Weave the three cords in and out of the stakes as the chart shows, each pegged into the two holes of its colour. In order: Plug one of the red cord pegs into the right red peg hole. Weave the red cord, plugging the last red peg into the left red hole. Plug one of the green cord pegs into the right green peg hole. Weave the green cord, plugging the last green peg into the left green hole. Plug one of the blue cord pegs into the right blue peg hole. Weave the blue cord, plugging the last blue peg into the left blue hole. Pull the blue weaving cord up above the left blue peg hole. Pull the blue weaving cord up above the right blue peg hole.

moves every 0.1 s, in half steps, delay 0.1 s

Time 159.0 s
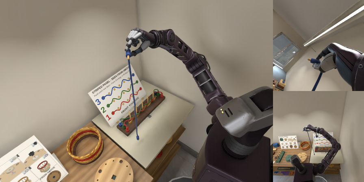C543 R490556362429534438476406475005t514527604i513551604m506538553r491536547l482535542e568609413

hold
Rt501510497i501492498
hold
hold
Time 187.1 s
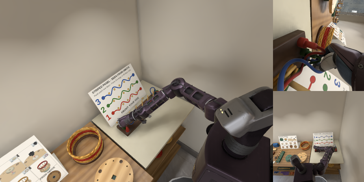C543 R456706400441559555433504425005t513526605i513549607m505538553r492536547l482535543e550641408

Rt502515495i503484494
Rt502516495i503482494
Rt502518494i503480492
Rt502519493i503478491l500500499
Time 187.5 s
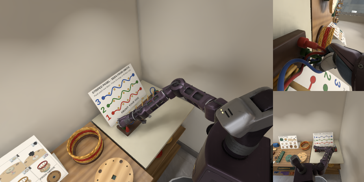C543 R455706400441559555434504425005t512527605i514550607m505538553r491536547l481535543e550642407

R500504500t503527489i506471486
R502506501499500502500t503528488i506470485
R502508504497500503500
Rt504528488m500500499
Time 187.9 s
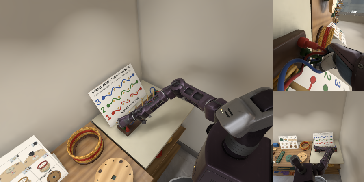C543 R455707400441559555434503425004t512527605i513549607m505538553r491536547l481535542e550643407

R503508503
R503510503
R503512503
R502512501
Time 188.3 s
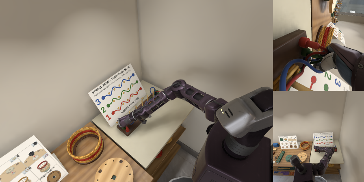C543 R456707401440559554434502425004t512527605i513549607m505538552r491536547l481535542e551644407

hold
R503510503
hold
hold
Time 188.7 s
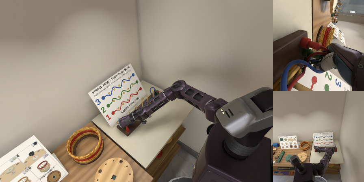C543 R456708401440558554434502425004t511527605i513549607m505538552r491536547l481535542e551645407

hold
R502504501t504525489i505472486m500500501l500500501
R502500501500502497500t503514495i503485494m500499504r500500502
R502494501497504497500t501501499i500500498m500499507r500497505l501499504
R502488501494506498500t500495500i499505499m500499508r500498507l501498506
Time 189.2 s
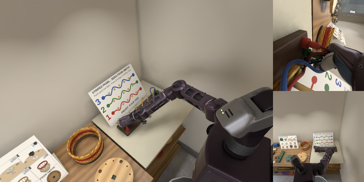C543 R456708401440559554434502425004t512528605i513550607m505538554r491536547l481535543e551645407

R498480499490512497500t500495500i499506499r500498506
R495472496484520494500t500495500i499505499m500499503
R495474496469532490500t500498500i500503499m500500502r500500502e473452498
R495480496456544487500i500501500l500500501
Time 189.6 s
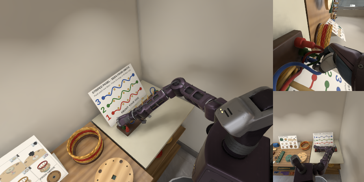C543 R456705401446564555428498431011t513523605i513556605m505536561r492534555l482533549e550640408

R493486499448554485500t500501500i500499500
R494492501446558484500
R495494503444558482500i500499500
R495496503444558482500
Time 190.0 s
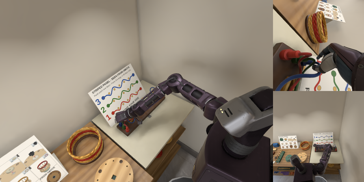C543 R455703401471585544408488462011t513523605i513556605m506537563r492534555l482533550e543632406

R496496505444558482500
R496498505446558484500e477486486
R497500503456548487500
R499502502466534490500
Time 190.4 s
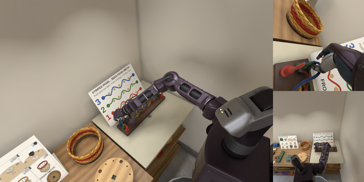C543 R455703402494599515400494505011t513523605i513556605m506537563r492534555l482533550e538626403

R500500500483518496500
hold
hold
hold
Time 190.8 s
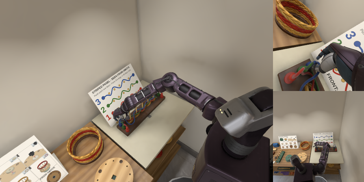C543 R455703402500600500402500521011t513523605i513556605m506537563r492534555l482533550e536627402

hold
R503500497t500505500i500496500
R504500498
Rt500505500i500495500
Rt500505500i500495500
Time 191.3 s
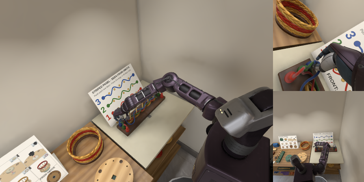C543 R455703402500600501402500521006t513527605i513553605m506537563r492534555l482533550e537627402

R500500497t500505500i501495500
R500504497t500505500i501495500
R500508497t500505498i501495498
R500514497t501510497i502490497m500500498r500500499l501500499
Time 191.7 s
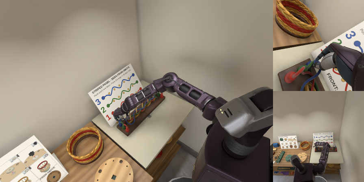C543 R455703402499600501402499521001t513530605i513549606m506537563r492534555l482533550e537627402

R500520497i501490497r500500498
R503524497500500497500m500500497l501500498
R504528498r500500498
R504530501
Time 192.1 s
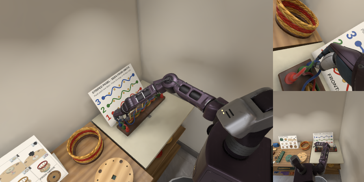C543 R455704401499600500402499521000t512530605i513549606m506537560r492534554l482533548e536628402

R502526501
R503524500
hold
hold
R503516500t501507498i501493498
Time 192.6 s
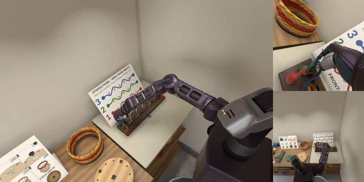C543 R455705401499600500402499521000t512530605i513549606m506537560r492534553l482533548e536629402

R503508500t501497500i500503500m500500501r500500501l500500501
R502494501t501485500i500515500m500500502r500500502
R501478498t501482500i500518500
R501458498t500483499i499517499m500500502r500500502l500500502
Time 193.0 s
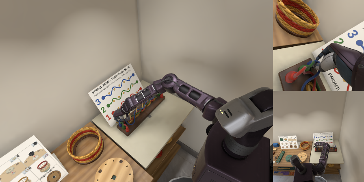C543 R455705402500600500402500521011t513523605i513556606m506537561r492534554l482533548e536628402

R507446495504498501500t500491499i500508499r500500501
R533452489517486504500t500497500
R565466481532472509500
R600488474548458514500i500499500e600510549
